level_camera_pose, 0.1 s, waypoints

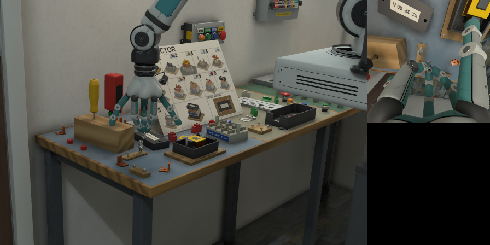R -94 450 1363, 0 100 0, 7 0 -100, 7, tips 0 -10 146, 100 -32 140, 8 10 147, -7 10 147, -90 -29 145. Base. Camera 548, 1 30 95, 100 -4 0
R476612591500600500507500400007t500500500i500500500m500500500r500500500l500500500 B500500500

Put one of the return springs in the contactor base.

R496609594501600500540500408000t500511493m494492494r507493495
